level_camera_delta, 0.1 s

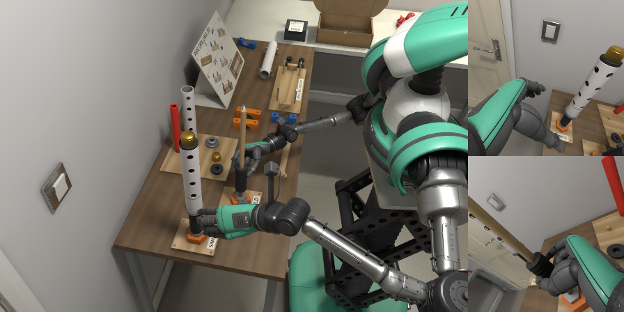R 38 946 887, -30 26 -92, -95 -1 31, 19, tips 15 23 124, 14 69 125, 6 45 63, -10 43 56, -22 42 51. L -12 771 598, -19 70 69, 96 -1 27, 96, tips 15 12 123, 21 -106 124, 4 -106 125, -13 -107 122, -28 -104 102. Base. Camera 1114, 1 70 71, 100 -1 0

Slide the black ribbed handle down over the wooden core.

R500528500500500500485t502521494i504479494m500500500r500500500l500500500 L500500500
